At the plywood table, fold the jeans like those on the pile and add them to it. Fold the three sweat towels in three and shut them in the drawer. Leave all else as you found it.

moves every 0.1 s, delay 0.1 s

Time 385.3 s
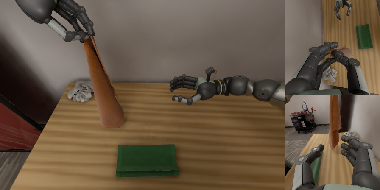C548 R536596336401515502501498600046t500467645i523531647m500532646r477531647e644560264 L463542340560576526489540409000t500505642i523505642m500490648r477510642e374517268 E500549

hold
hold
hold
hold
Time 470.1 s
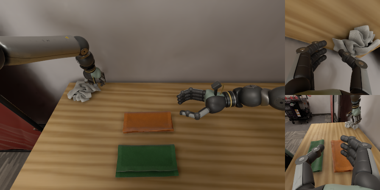C548 R544606326405531506504494600044t500468645i523530647m500530647r477530647e647558252 L430640395491595531404500471031t500525645i523476647m500476647r477476647e408541311 E500549

L498500500498517506500e503505502
L498500500498517506500
L497501500498516505500
L498501501498517505500
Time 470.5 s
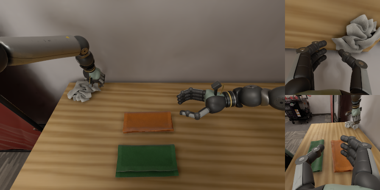C548 R544606326405531506504494600044t500468645i523530647m500530647r477530647e647558252 L430641396490595529400491498031t500525645i523476647m500476647r477476647e409542312 E500549

L497502500497517505500e504507503
L497501500497516505500
L497502501498517505500
L497501501498517505500e505505503
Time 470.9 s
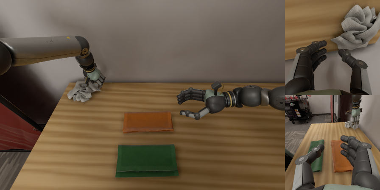C548 R544606326405531506504494600044t500468645i523530647m500530647r477530647e647558252 L429642396490596528404484523031t500525645i523476647m500476647r477476647e410543312 E500549

L497502501497517505500
L497502501497517505500
L497502501498517505500e505506503
L496502501498516505500
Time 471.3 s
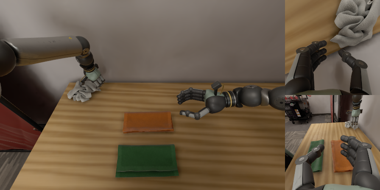C548 R544606326405531506504494600044t500468645i523530647m500530647r477530647e647558252 L428643397490596526416478549031t500525645i523476647m500476647r477476647e412543313 E500549

L496503500497516505500
L497502501497517505500e506508503
L497502501498517505500
L497503500498516505500
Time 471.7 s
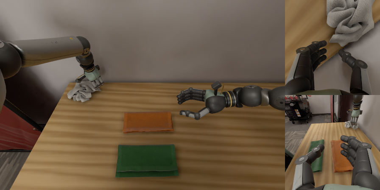C548 R544606326405531506504494600044t500468645i523530647m500530647r477530647e647558252 L426644398489596525432475569031t500525645i523476647m500476647r477476647e413545314 E500549

L498503500497517505500
L498504501497516504500e509507504
L497509501498512503500e505514503
L497515501499507502500
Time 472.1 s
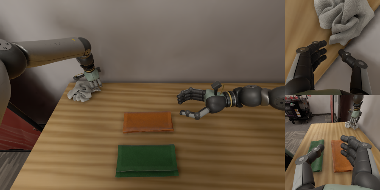C548 R544606326405531506504494600044t500468645i523530647m500530647r477530647e647558252 L425646399489597523453474584031t500525645i523476647m500476647r477476647e415547315 E500549

L497516501500503501500
L499514500
L499508498
hold
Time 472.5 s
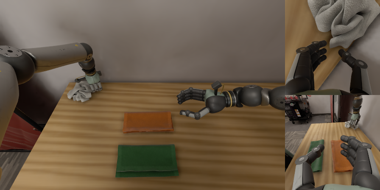C548 R544606326405531506504494600044t500468645i523530647m500530647r477530647e647558252 L425653399488597523457474587031t500525645i523476647m500476647r477476647e417552316 E500549

hold
hold
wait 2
L498501499
L497504499
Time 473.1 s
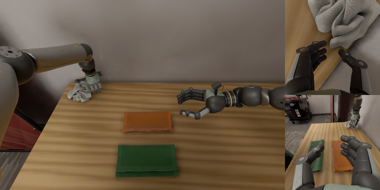C548 R544606326405531506504494600044t500468645i523530647m500530647r477530647e647558252 L425653399488596524457474587031t500525645i523476647m500476647r477476647e417552316 E500549

L495508499
L494510499
L495511499
L497510499501501500500
